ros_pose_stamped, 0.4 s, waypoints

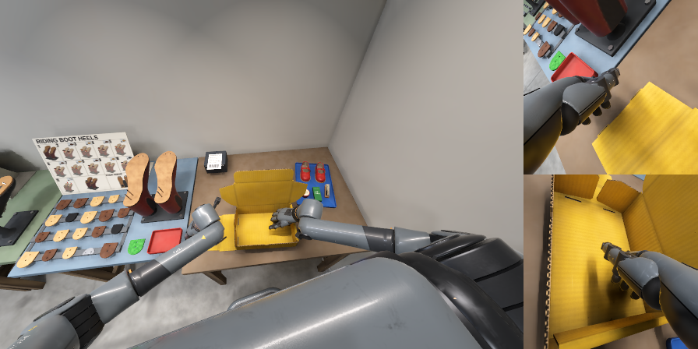R 380 -220 31, -15 -12 -98, 76 62 -19, 0, tips 67 95 80, 27 81 105, 6 85 111, -16 79 106. L 457 126 44, -12 -21 -97, -42 -88 24, 0, tips 67 -95 79, 27 -81 105, 6 -85 111, -16 -79 106. Base. Head -17 52. Camera 124 -23 804, 59 -18 -79, -30 -95 0
right_pose: {position: {x: 0.3802, y: -0.2197, z: 0.0311}, orientation: {x: -0.430, y: -0.898, z: 0.087, w: 0.045}}
right_gripper: {position: 0.0000}
right_thumb: {thumb_x: 0.0671, thumb_y: 0.0952, thumb_z: 0.0796}
right_index: {index_x: 0.0273, index_y: 0.0811, index_z: 0.1048}
right_middle: {middle_x: 0.0056, middle_y: 0.0849, middle_z: 0.1109}
right_ring: {ring_x: -0.0158, ring_y: 0.0788, ring_z: 0.1059}
left_pose: {position: {x: 0.4568, y: 0.1257, z: 0.0440}, orientation: {x: 0.968, y: -0.221, z: -0.034, w: 0.116}}
left_gripper: {position: 0.0000}
left_thumb: {thumb_x: 0.0666, thumb_y: -0.0948, thumb_z: 0.0794}
left_index: {index_x: 0.0272, index_y: -0.0809, index_z: 0.1052}
left_middle: {middle_x: 0.0056, middle_y: -0.0848, middle_z: 0.1110}
left_ring: {ring_x: -0.0158, ring_y: -0.0791, ring_z: 0.1057}
base: {forward: 0.0000, left: 0.0000, turn_left: 0.000}
head: {pan: -0.301, tilt: 0.902}

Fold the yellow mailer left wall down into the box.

right_pose: {position: {x: 0.3793, y: -0.2179, z: -0.0020}, orientation: {x: -0.429, y: -0.898, z: 0.089, w: 0.044}}
right_index: {index_x: 0.0269, index_y: 0.0807, index_z: 0.1042}
right_middle: {middle_x: 0.0056, middle_y: 0.0843, middle_z: 0.1103}
right_ring: {ring_x: -0.0161, ring_y: 0.0787, ring_z: 0.1058}
left_pose: {position: {x: 0.4565, y: 0.1254, z: 0.0371}, orientation: {x: 0.968, y: -0.221, z: -0.031, w: 0.116}}
left_index: {index_x: 0.0273, index_y: -0.0807, index_z: 0.1052}
left_middle: {middle_x: 0.0056, middle_y: -0.0852, middle_z: 0.1113}
left_ring: {ring_x: -0.0159, ring_y: -0.0794, ring_z: 0.1064}
head: {pan: -0.298, tilt: 0.900}
